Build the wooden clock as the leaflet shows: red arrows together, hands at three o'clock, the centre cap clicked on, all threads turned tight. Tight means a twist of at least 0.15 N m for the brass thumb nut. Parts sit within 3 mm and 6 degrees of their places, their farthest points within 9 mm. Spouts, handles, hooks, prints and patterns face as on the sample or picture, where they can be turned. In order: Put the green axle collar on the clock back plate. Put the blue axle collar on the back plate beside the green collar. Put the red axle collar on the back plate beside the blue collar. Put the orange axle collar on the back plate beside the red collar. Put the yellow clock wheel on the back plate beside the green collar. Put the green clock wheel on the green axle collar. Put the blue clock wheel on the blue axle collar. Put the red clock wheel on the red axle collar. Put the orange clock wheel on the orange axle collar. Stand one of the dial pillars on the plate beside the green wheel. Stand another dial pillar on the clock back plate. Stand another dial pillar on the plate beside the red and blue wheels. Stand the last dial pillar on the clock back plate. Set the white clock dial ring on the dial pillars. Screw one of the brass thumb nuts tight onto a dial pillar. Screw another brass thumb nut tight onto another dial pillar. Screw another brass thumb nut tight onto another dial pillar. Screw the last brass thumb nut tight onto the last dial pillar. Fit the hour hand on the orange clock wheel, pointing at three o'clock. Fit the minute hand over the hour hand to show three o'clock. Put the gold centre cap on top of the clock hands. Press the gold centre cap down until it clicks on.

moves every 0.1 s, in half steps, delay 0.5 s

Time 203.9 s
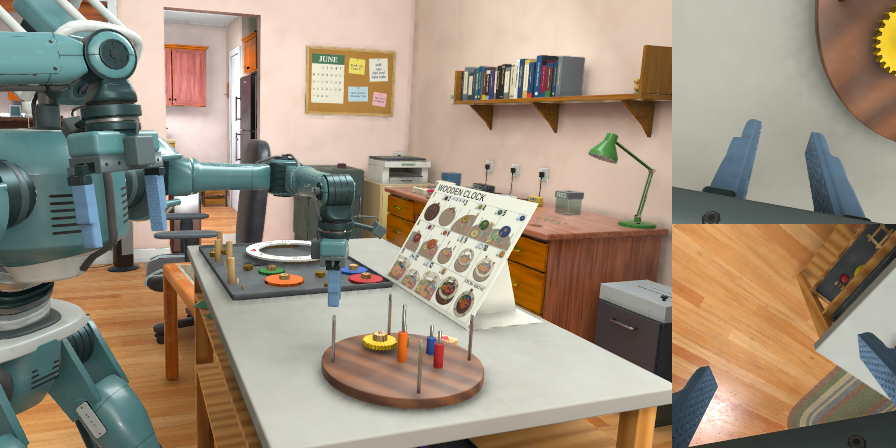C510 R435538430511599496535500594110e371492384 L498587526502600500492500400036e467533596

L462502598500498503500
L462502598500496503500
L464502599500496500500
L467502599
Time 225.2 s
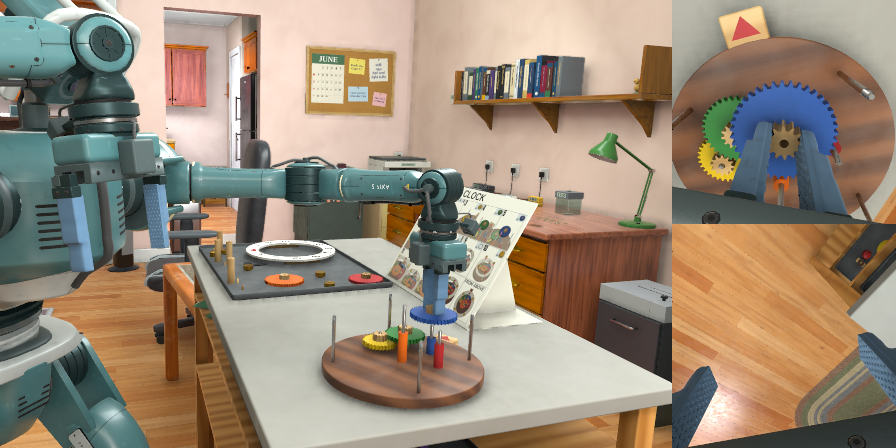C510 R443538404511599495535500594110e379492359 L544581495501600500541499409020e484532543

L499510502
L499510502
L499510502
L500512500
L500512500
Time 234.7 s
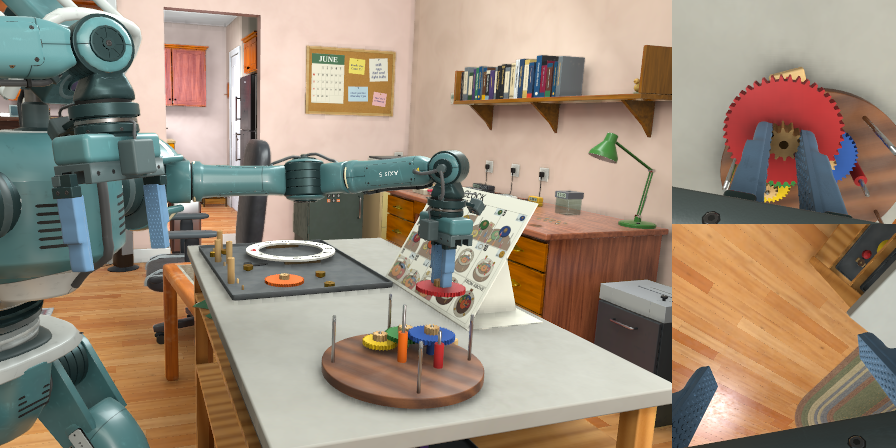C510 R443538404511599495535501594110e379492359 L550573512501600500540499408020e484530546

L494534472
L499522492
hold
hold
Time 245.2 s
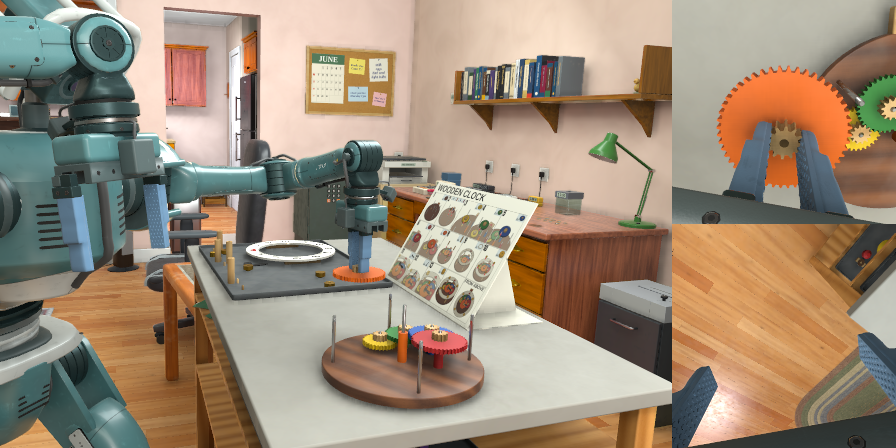C510 R443538404511599495535501594110e379492359 L512570523501600500555499417021e468534581

L531512435
L519518461
L508514483
hold
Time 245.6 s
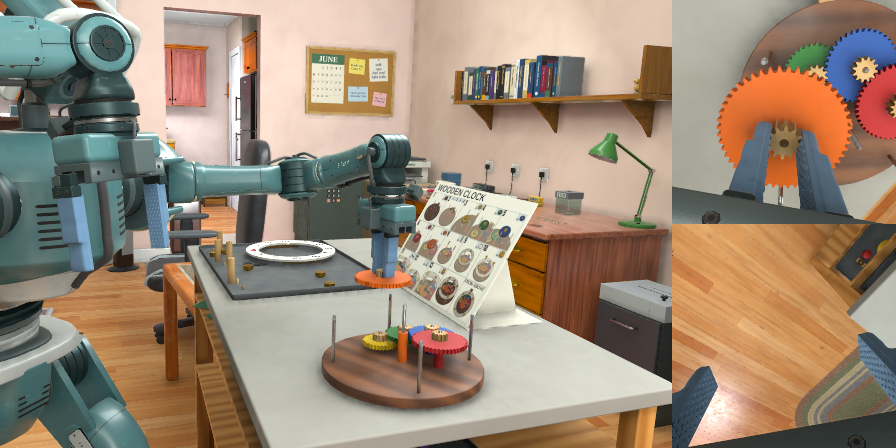C510 R443538404511599495535501594110e379492359 L522567501501600500555500417021e480531561

L502500501500498500500
hold
hold
hold
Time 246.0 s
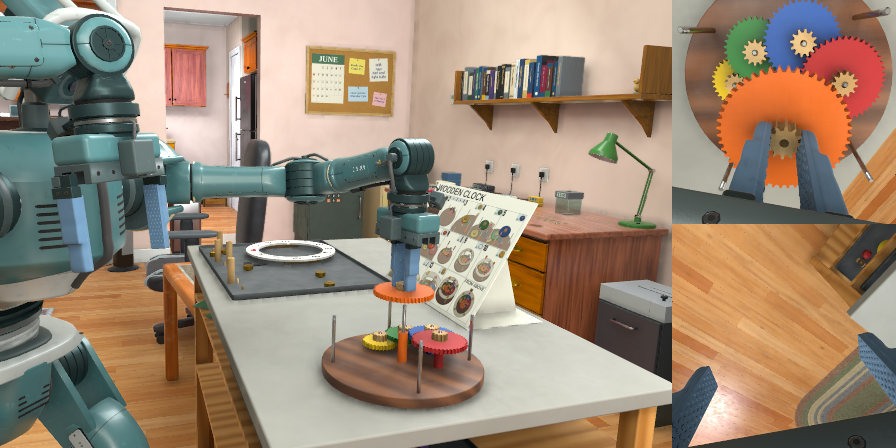C510 R443538404511599495535500594110e379492359 L529568487501600500555500417021e484531545

L498506499
L497510500
L499512502
L500512500
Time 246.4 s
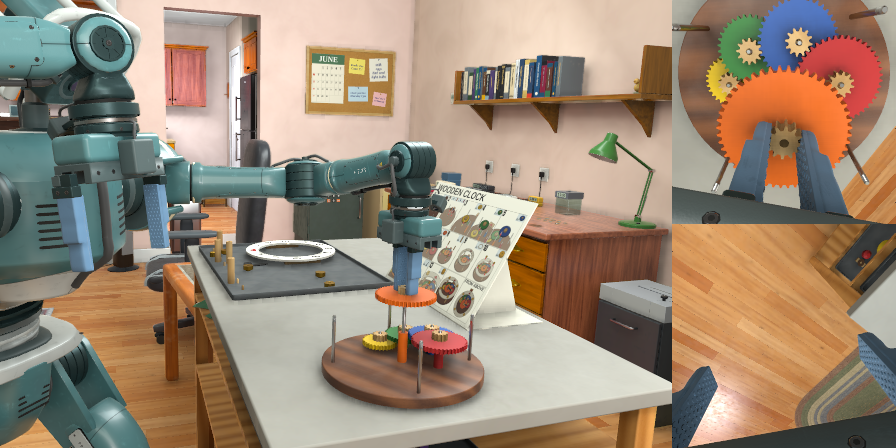C510 R443538404511599495535500594110e379492359 L530569486501600500556499417021e484531545

L500512500
L500510500
L500510500
L500508500
L500504500
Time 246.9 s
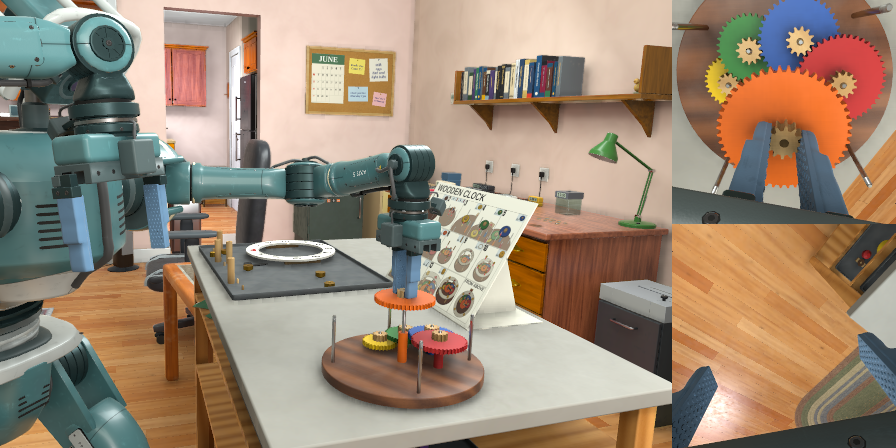C510 R443538404511599495535500594110e379492359 L529571486501600500556499417021e484532545

hold
hold
L500518500
L500534500
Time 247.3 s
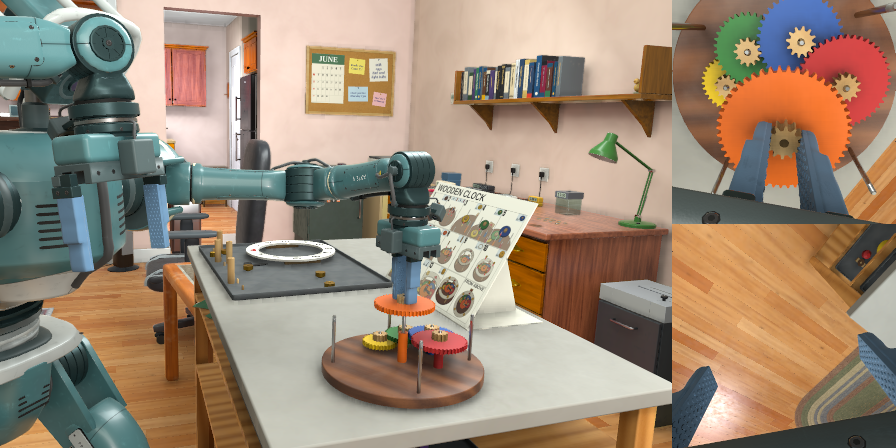C510 R443538404511599495535500594110e379492359 L529573486501600500556499417021e484533545

L500540500
L500536500
L500528500
L500520500500500500511
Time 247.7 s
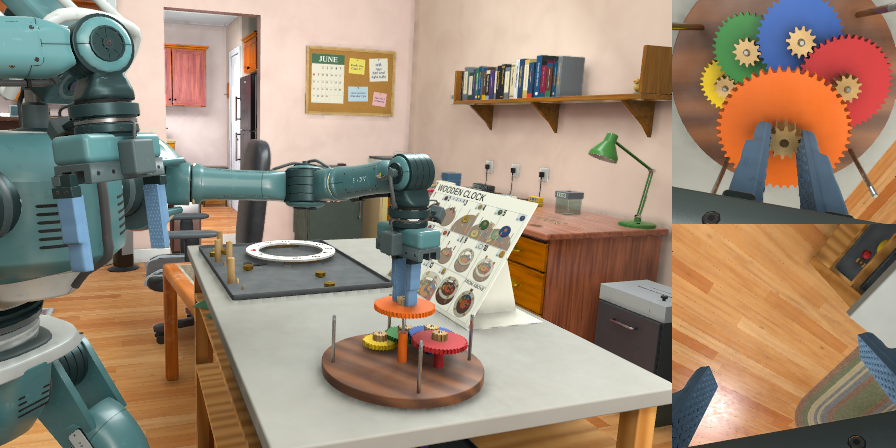C510 R443538404511599495535500594110e379492359 L529574486501600500556499417021e484533545

L500510500
hold
hold
hold
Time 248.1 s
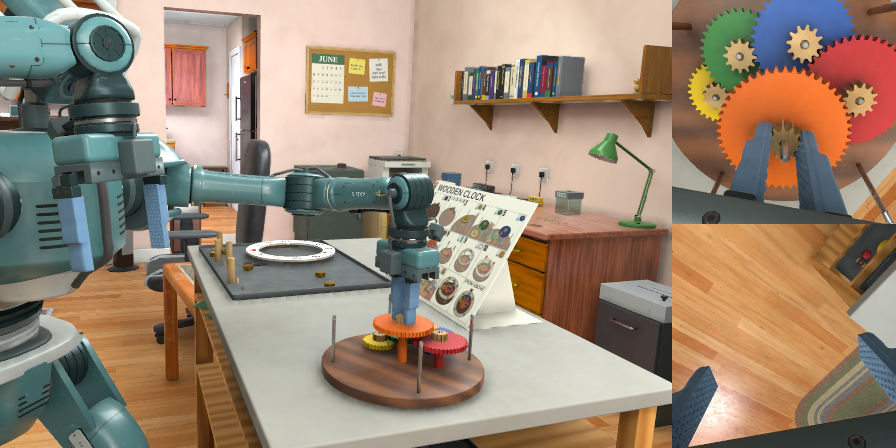C510 R443538404511599495535500594110e379492359 L529583486501600500556499417020e484537546

L500500500
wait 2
L500468500
L497438503
L479432519
L457444540500500500497
L441466558500498500500
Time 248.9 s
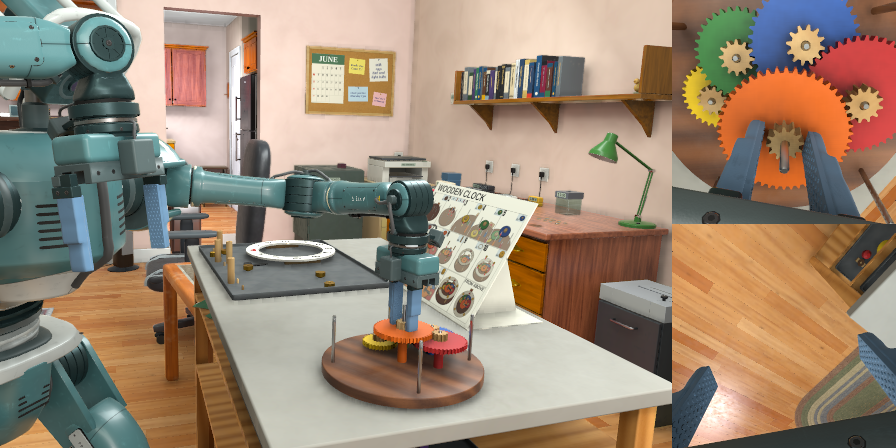C510 R443538404511599495535500594110e379492359 L529584486501600500556499417031e484538546

L429486566
L425498571
L425502573500498503500
L430504577
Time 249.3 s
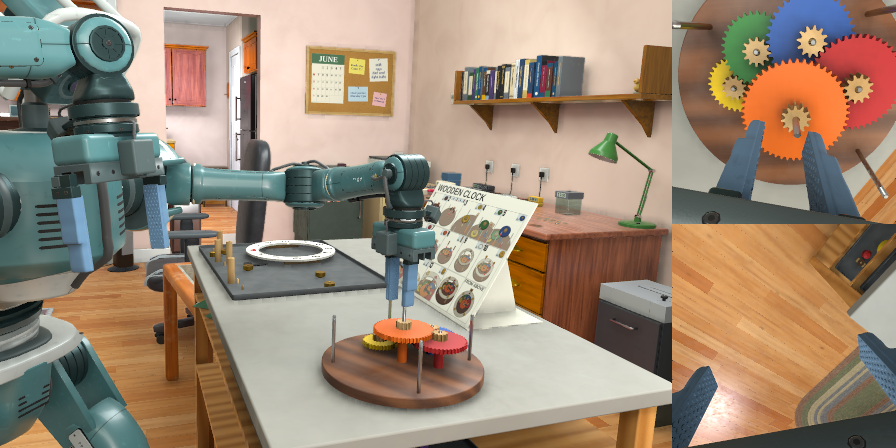C510 R443538403511599496535500594110e379492359 L526573489501600500556499417030e483534548

L435506581502498501500
L439506585
L443506587500498503500
L444506589499496502500
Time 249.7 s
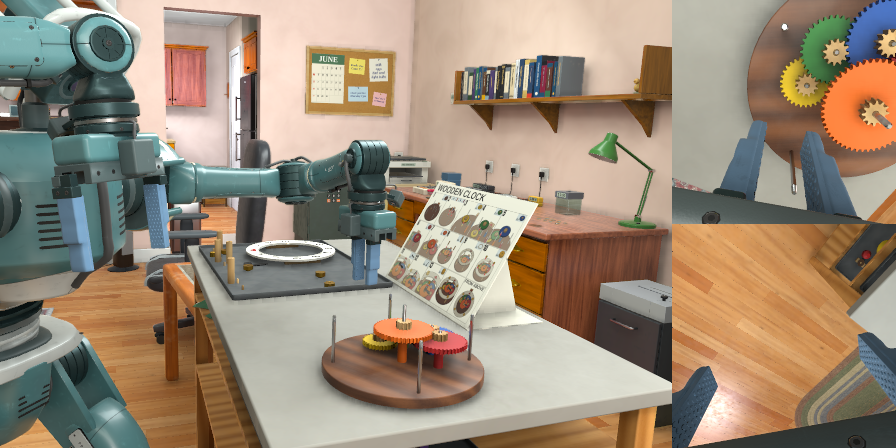C510 R443538404511599496535500594110e379492359 L511570504502600500557499418028e477534566

L447504591
L446504593502498501500
L447504591
L450504591
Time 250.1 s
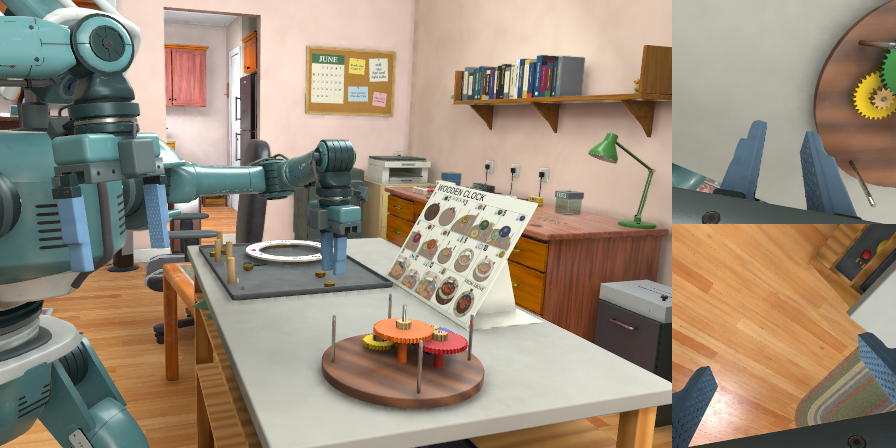C510 R443538404511599496535500594110e379492359 L497571522501600500558499418028e464534585

L450504591500498500500e387484535
L449504592
L452504592502498501500
L452504592502498501500
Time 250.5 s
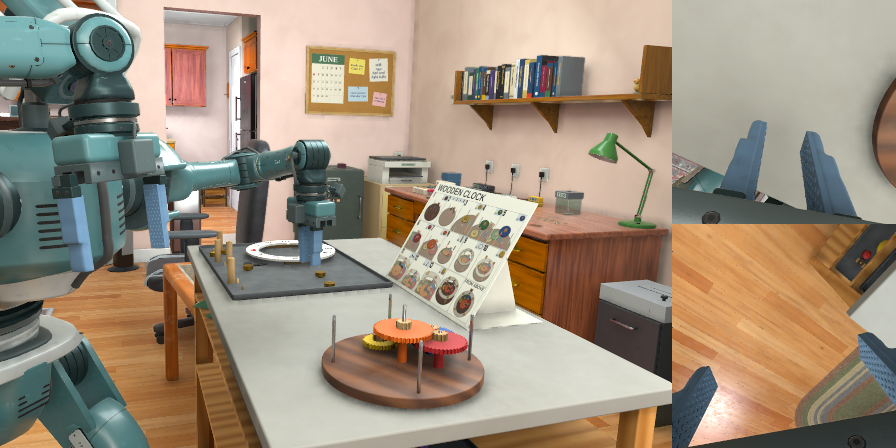C510 R443538404511599496535500594110e379492359 L485572542501600500560499420028e444531600

L452504592
L450504594500496500500e404498489
L450504594e410502484
L452504592502498501500e424504483
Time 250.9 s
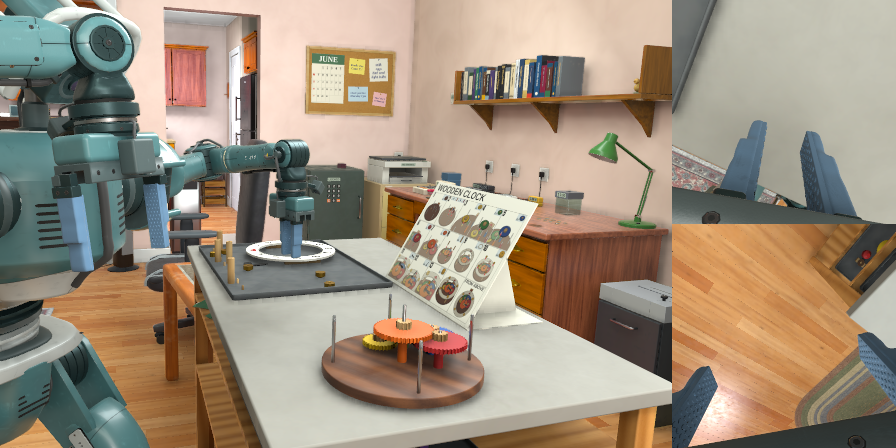C510 R443538404511599495535500594110e379492359 L474573562501600500561499420028e418527608

L452504592
L453504593502498501500
L453504593
L453504593500498500500e460506483
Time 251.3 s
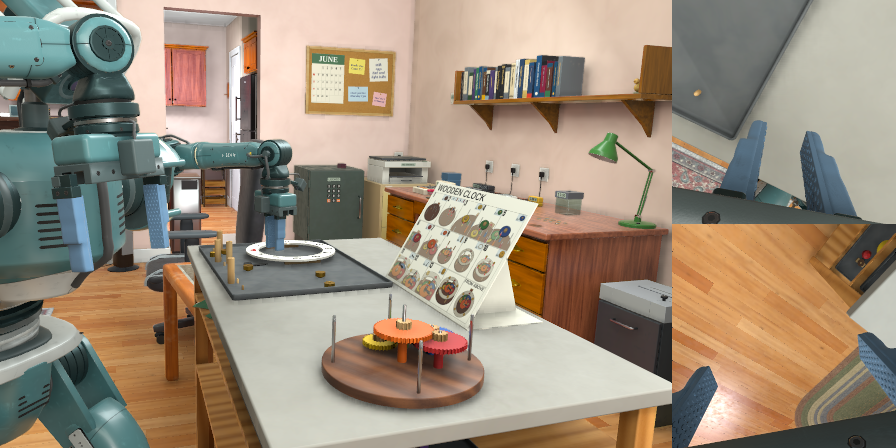C510 R443538404511599496535500594110e379492359 L463574582501600499562499422028e395525608

L453504590500498500500e470508486
L453506590502498501500e476502488
L453504593502498501500e483502492
L454504592500498500500
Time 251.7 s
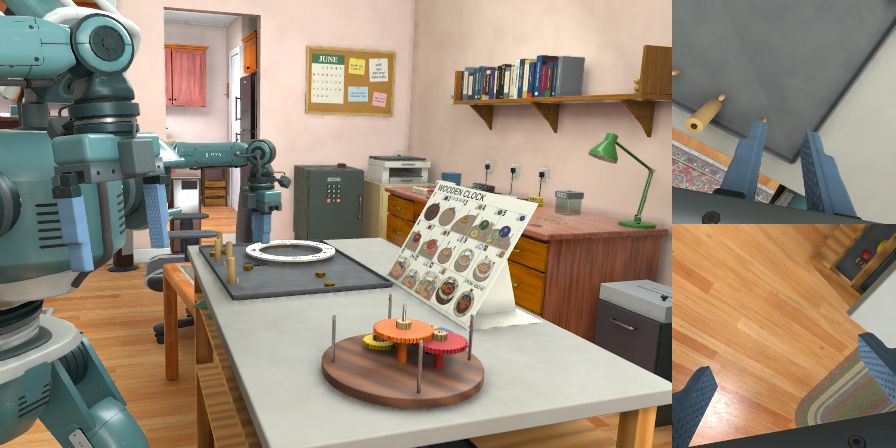C510 R443538404511599495535500594110e379492359 L453575603501600500563500423028e379525604

L454504592500498500500
L454504592
L454504592502498501500
L459504590e521504509
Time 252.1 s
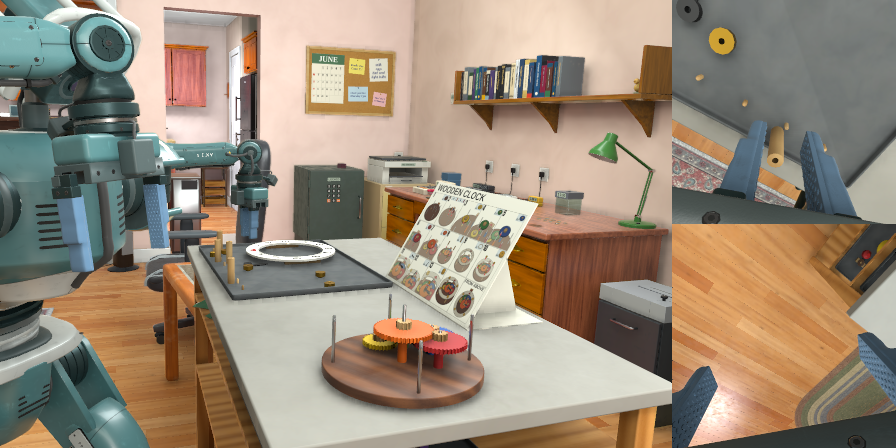C510 R443538404511599495535500594110e379492359 L443576624501600500565500424028e372526600

L461504584501498498500e524508512
L471502564501498498500e522502510
L481502543502498501500e518498507
L491502521e512500504
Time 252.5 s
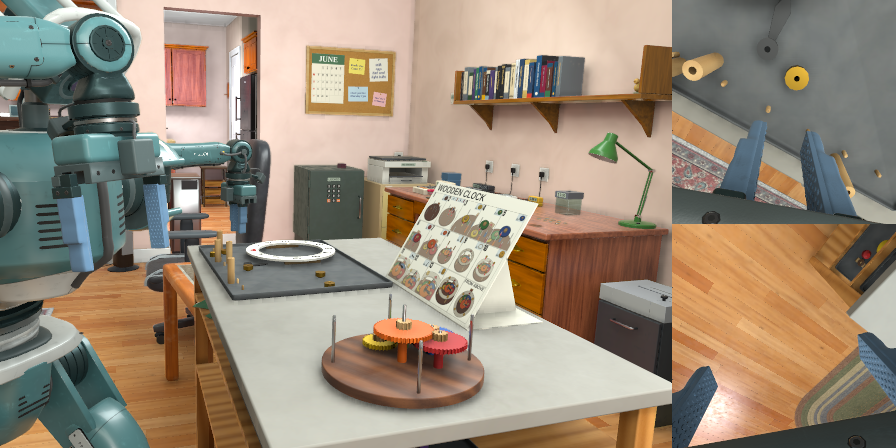C510 R443538404511599495535500594110e379492359 L433577644501600499566499425028e372526600

Le505504504
L502498501
hold
L501506498
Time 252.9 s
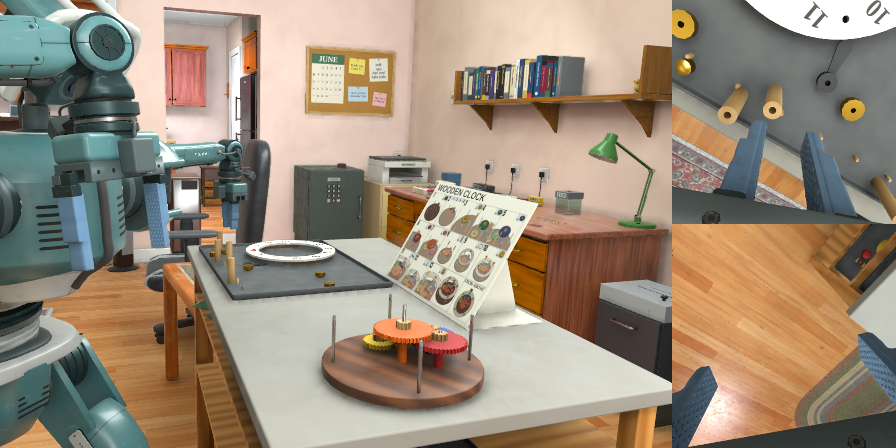C510 R443538404511599495535500594110e379492359 L425578661501600499567499426028e377527603

L501524498
L500544500
L502552501
L500550500
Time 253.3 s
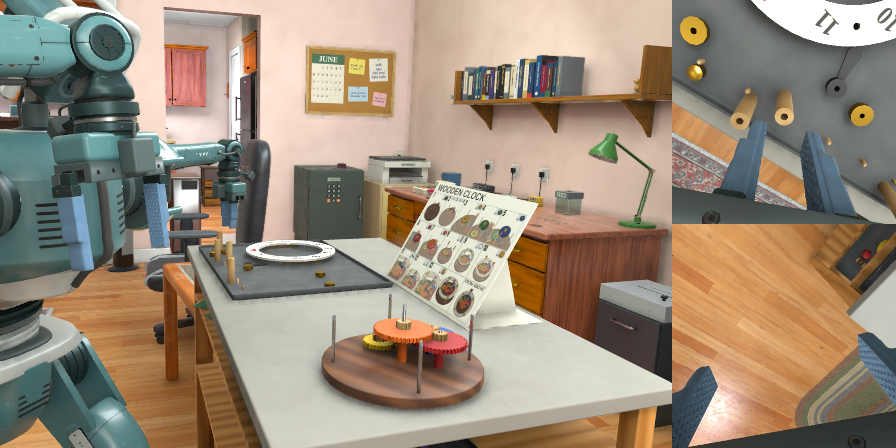C510 R443538404511599495535500594110e379492359 L425578663500600500567500426028e378527603

L500540500
L500526500
L501514498
hold
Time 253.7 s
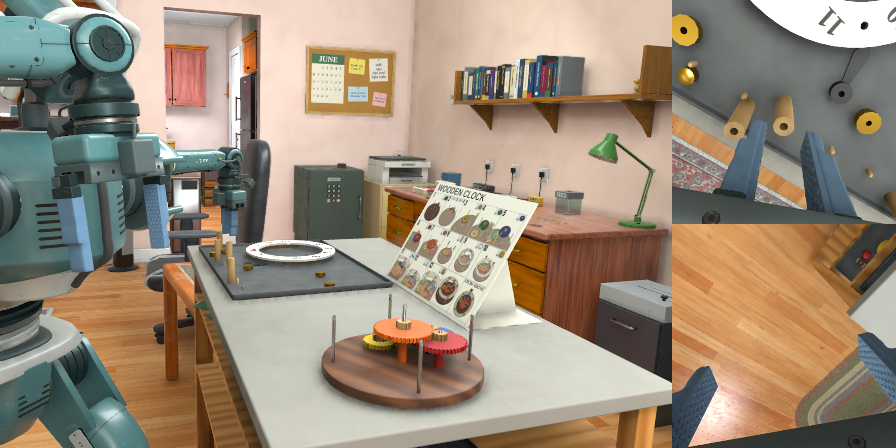C510 R443538404511599495535500594110e379492358 L425585662500600500567500426028e378529603

L500500500
L500498500500500500472
hold
hold
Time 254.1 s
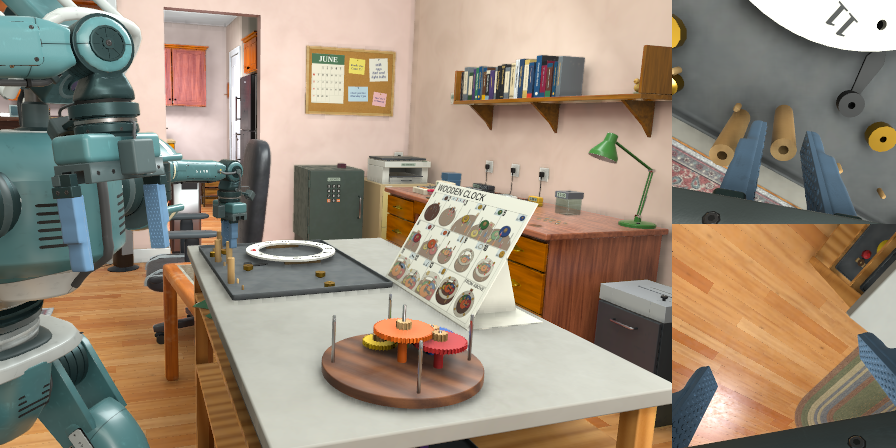C510 R443538404511599495535500594110e379492359 L425593662500600500567500426028e378533603

hold
hold
hold
L500470500
L503438497
